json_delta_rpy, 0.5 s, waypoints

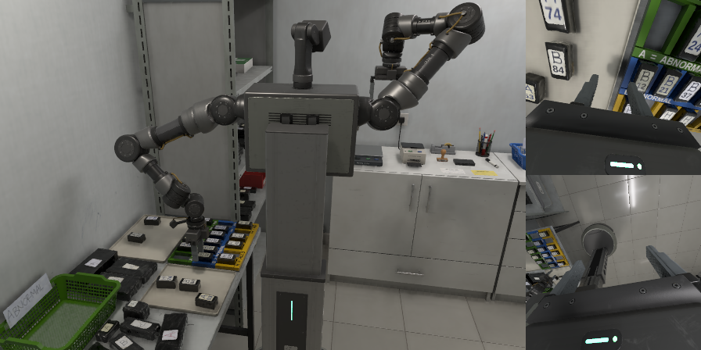R 339 -307 1388, 0 0 -100, 0 -100 0, 110. L 12 382 836, -1 0 -100, 100 -3 0, 52. Base. Camera -1336 -98 1729, 91 15 -37, 16 -99 -1

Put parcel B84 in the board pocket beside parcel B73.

{"right": {"position": {"x": -0.1, "y": 0.2, "z": 0.1}}, "left": {"position": {"x": -111.9, "y": 2.6, "z": -12.9}, "rotation": {"roll": 0.0, "pitch": -0.5, "yaw": 1.5}}}
